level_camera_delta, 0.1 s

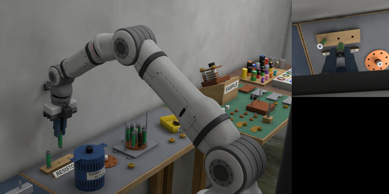R -280 669 1316, -8 99 8, 66 0 76, 15. Camera 1603, 1 37 93, 100 -4 0

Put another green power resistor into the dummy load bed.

R541481524499508499494
